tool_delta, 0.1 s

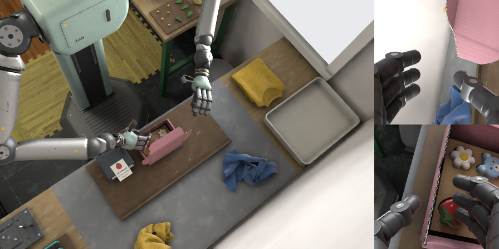R -44 1432 465, 56 74 38, 75 -24 -62, 37, tips 0 -28 145, 23 27 147, 0 27 147, -23 27 147. L 183 1276 525, -9 17 -98, -30 94 18, 38, tips 0 29 145, 23 -27 147, 0 -27 147, -23 -27 146. Base. Camera 1484, 10 93 34, 99 -11 0

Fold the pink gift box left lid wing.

R498498503501500501501t500500500i500499500m500500500r500498500 L462497505484484470501t500500500i500500500m500500500r500500500 B500500500
